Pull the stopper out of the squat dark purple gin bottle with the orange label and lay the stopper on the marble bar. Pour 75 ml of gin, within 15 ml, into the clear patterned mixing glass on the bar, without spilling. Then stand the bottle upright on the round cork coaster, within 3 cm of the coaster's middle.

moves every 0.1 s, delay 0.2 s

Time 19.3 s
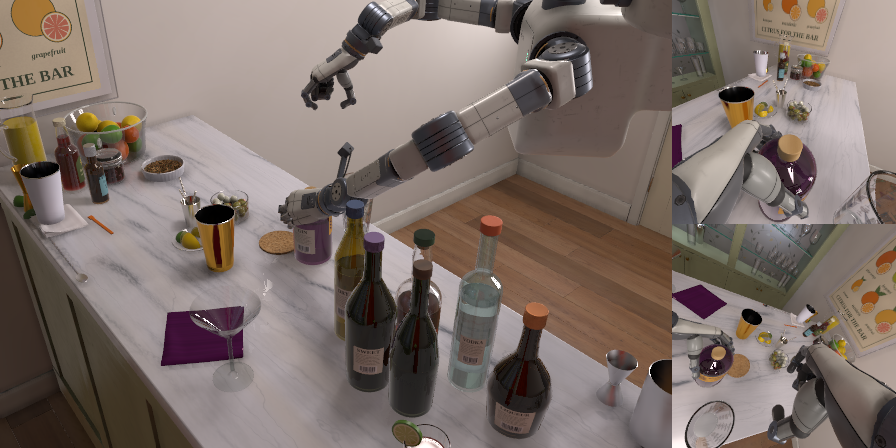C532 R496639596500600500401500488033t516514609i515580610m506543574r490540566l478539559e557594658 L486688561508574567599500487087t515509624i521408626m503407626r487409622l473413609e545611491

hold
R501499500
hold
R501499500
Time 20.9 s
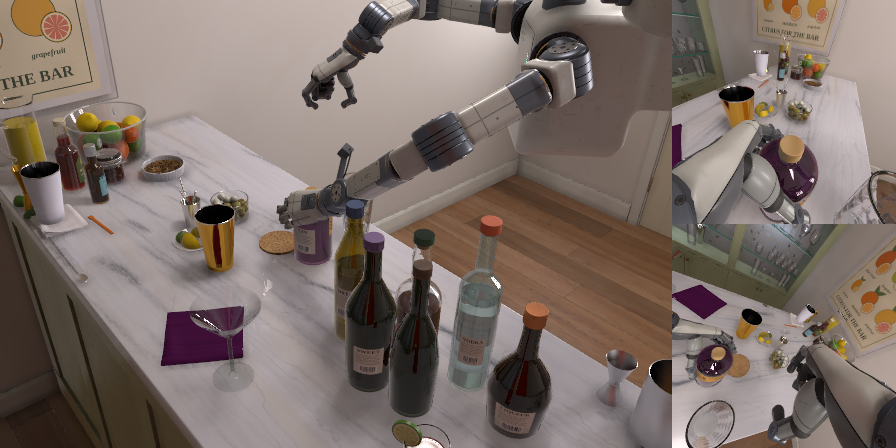C532 R497639596500600500401500488033t516514609i515580610m506543574r490540566l478539559e557594658 L486688561508574567599500487096t516521617i521390621m503391623r487392620l473400605e545612491

R499501498 L501501500502499500500t499498502
R499503496 L501502499504497500500t499496502
R498506492 L501505498508495501500t501498501l499497497
R496508487500501500500 L500506497511493501500l499497497
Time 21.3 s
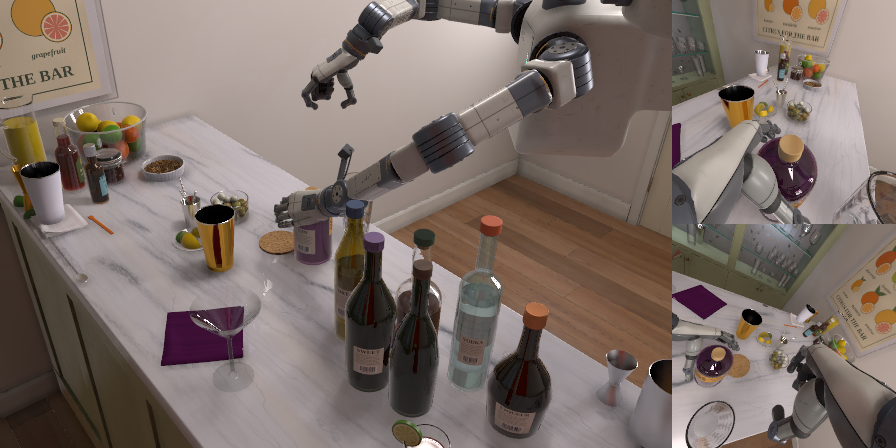C532 R497640596500600500401500488033t516514609i515580610m506543574r490540566l478539559e557594657 L486689561507572569599501489096t514522618i521385619m504385621r487385616l473391599e546614491

R494512483 L500507497514491501500t501500500e522532494
R493515480500501500500 L500507496515490501500e523533496
R493517476e487505479 L501508495515489501500e520528500
R492517473500501500500 L500507497515489502500
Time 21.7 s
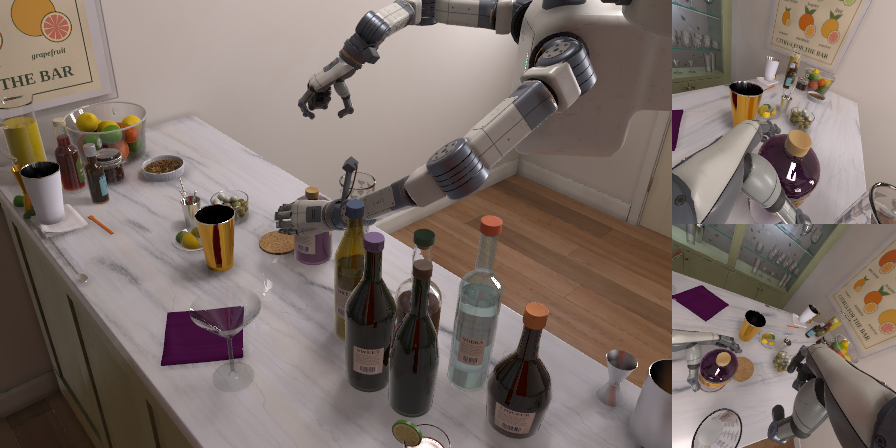C532 R494645589500600500401500489033t516514609i515580610m506543574r490540566l478539559e553597651 L486691560497558582600503502096t515521618i521385619m504385620r487385616l473391599e555626488

R491518473 L500508498514489501500
R491520473500501501500 L501508498514490501500
R491520473 L501508498515490501500
R491520472500501500500 L501508499515489501500t500499500i500501500m500501500r500501501l499498498
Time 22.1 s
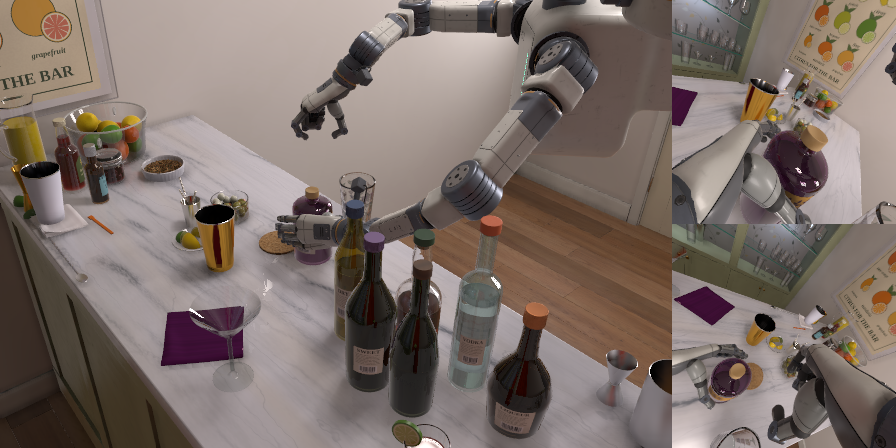C532 R490653577500600500400500490033t516514609i515580610m506543574r490540566l478539559e547601640 L486694559482539590598503518096t515521618i521385619m504385620r487385616l473391599e561636491

R492520474500502500500 L500507500514488502500
R493521478 L499507502512488503500i500502501r500502502l499499499
R494521482499501501500 L499506505511487504500t500494502i500505502m500502500
R496520487 L498505506510486504500t500497503i500504503m500504503r500503502l499500500
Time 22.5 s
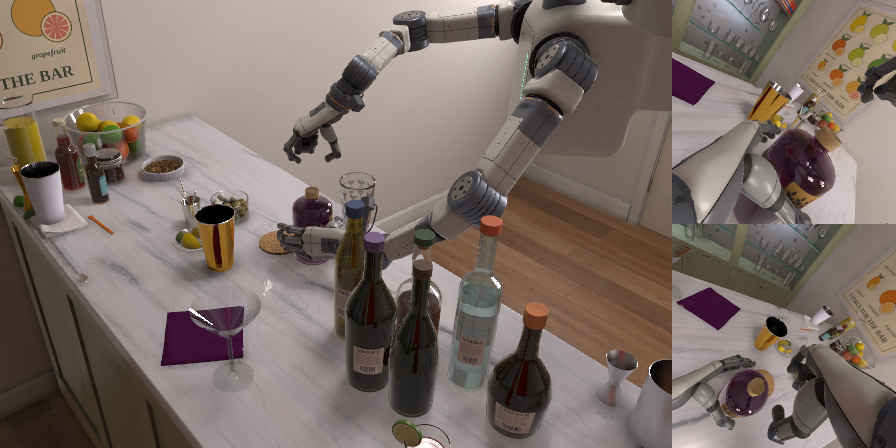C532 R487662566501600501400501492033t516514609i515580610m506543574r490540566l478539559e545606627 L485696559465518592594501535096t515520618i521387620m504386620r487386617l472392600e565644499

R497517491e499505487 L498506507509486504500t500498502i500502502
R498514494 L499505507508487504500t500499500i500500499m500499500r500504502l500501500
R498509497 L498504506505490503500t499496501i500501500m500501501r500501501l499497498
R499507499500501500500 L498502504503494501500t499496502l499496498
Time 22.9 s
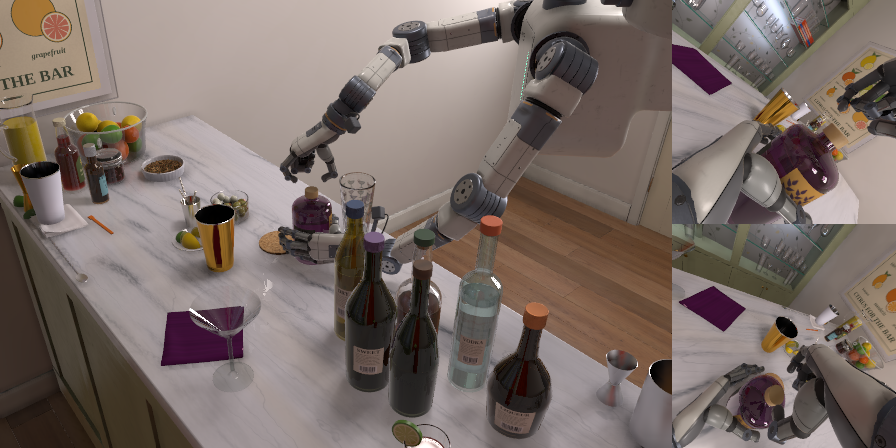C532 R486669561500600500400500493033t516514609i515580610m506543574r490540566l478539559e545609621 L485698561447503585585501553096t516519620i521390622m504389623r487389619l472395602e568650513

L498501503502497500500l499496498
L498500501t499497501
Lt498496501
Lt499497501i500505503m500507502r500508502l501507504
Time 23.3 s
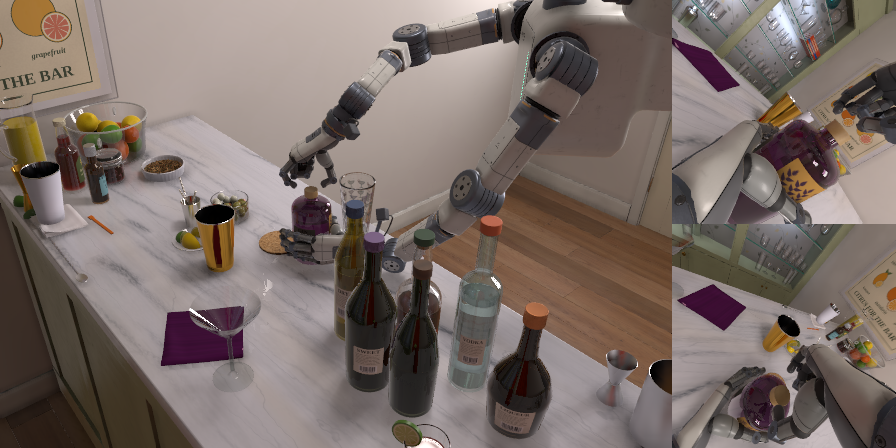C532 R486671561500600500400500494033t516514609i515580610m506543574r490540566l478539559e545610620 L484699562442500581581500558096t516517621i521391622m504390624r487389620l471392600e569651518

Lt499500500i500511503m500513501r500514502l501511506
Li500512503m500512501l500510505
Li500509501m500513500r500512500l500511504
Li500513500m500513500r500511500l499499499
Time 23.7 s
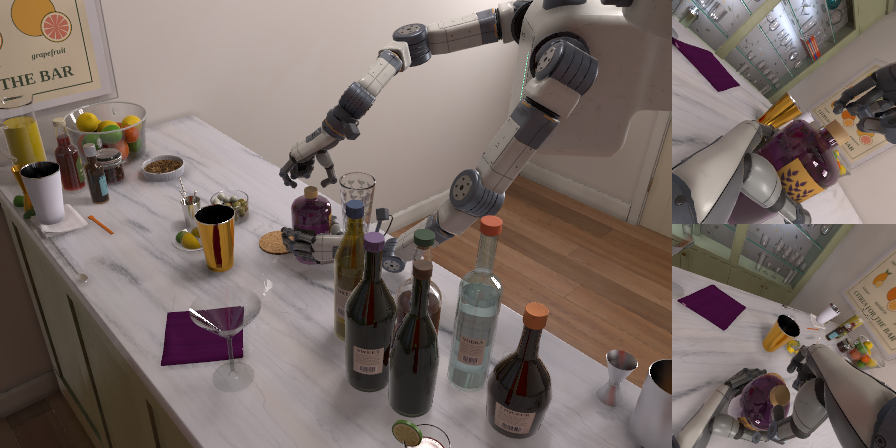C532 R486671561500600500400500494033t516514609i515580610m506543574r490540566l478539559e545610620 L484699562442500581581500558096t516517621i521401625m504401625r487402622l473404606e569651518

Li500512500m500511500r500510500
Li500504500m500505500r500505500
Lt498497501m499500500r500505500l500502501
Lt498486504i500505500m500503500r500501500
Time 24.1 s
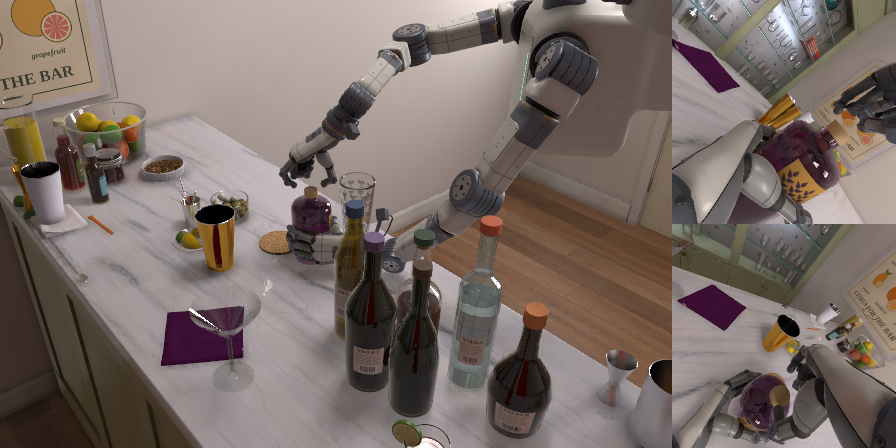C532 R485671561500600500400500494033t516514609i515580610m506543574r490540566l478539559e545610620 L484699562442500581581500558091t517518620i521411625m504413625r487413622l473405607e569651518

Lt499474505i500513499m500506499r500502500l500503501
Lt500467504i500517499m500510499r501504500
Li500517499m500511498r501506500
Lt498475503m500512499l500508503
Li500519499
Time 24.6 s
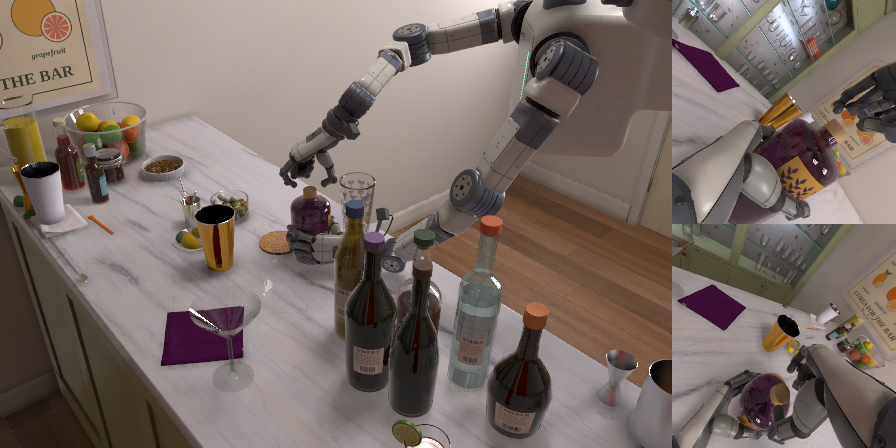C532 R486671561500600500400500494033t516514609i515580610m506543574r490540566l478539559e545610620 L484699562442500581581500558081t518508623i521412625m504412625r487411622l473406607e569651518

Lt497476502
Lt496475502l500503501
hold
L499499501501501500500t494476502l501504501
